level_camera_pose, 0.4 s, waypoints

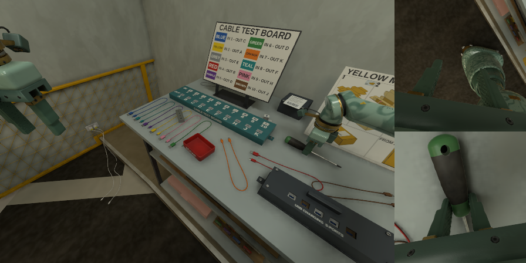R 444 460 394, 1 100 0, 69 -1 72, 26. L -314 197 226, 0 100 0, 100 0 -6, 56. Base. Camera 474, 0 68 74, 100 0 0
R611615349501600500569499572026 L422549307500600500600500494056 B500500500

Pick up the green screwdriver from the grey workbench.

R611602348501600500569499572000
